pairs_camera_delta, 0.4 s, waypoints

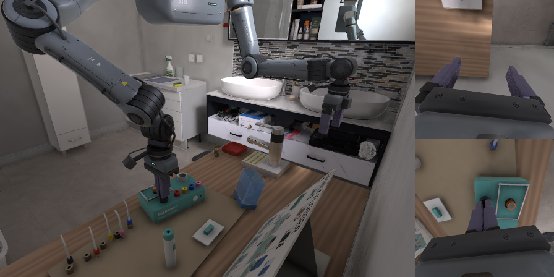R -132 159 686, -1 91 41, -77 -27 58, 6. L 450 -43 851, 0 91 41, 76 -26 60, 94. Base. Camera 1320, 0 -91 -41

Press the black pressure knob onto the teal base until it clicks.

R: position x=+0 y=+13 z=+7 grip=+2
